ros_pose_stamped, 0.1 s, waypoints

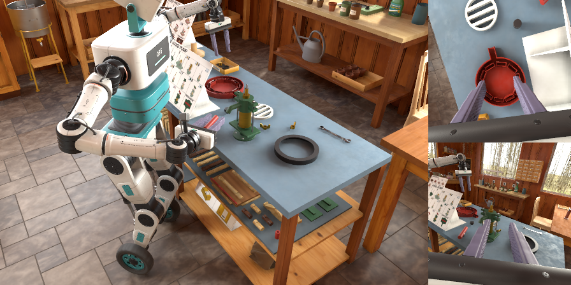R 444 -219 337, 16 98 -14, 99 -16 0, 40. L 249 545 261, 17 1 -99, -70 -70 -12, 60. Base. Camera 770 -1264 1037, -24 77 -59, 96 30 -1
right_pose: {position: {x: 0.4437, y: -0.2187, z: 0.3368}, orientation: {x: -0.574, y: -0.490, z: -0.500, w: 0.424}}
right_gripper: {position: 0.0399}
left_pose: {position: {x: 0.2490, y: 0.5449, z: 0.2607}, orientation: {x: -0.919, y: 0.386, z: -0.076, w: 0.035}}
left_gripper: {position: 0.0600}
base: {forward: 0.0000, left: 0.0000, turn_left: 0.000}

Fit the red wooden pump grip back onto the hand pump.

right_pose: {position: {x: 0.4445, y: -0.2183, z: 0.3375}, orientation: {x: -0.575, y: -0.488, z: -0.502, w: 0.423}}
left_pose: {position: {x: 0.2662, y: 0.4878, z: 0.2818}, orientation: {x: -0.885, y: 0.460, z: -0.063, w: 0.032}}
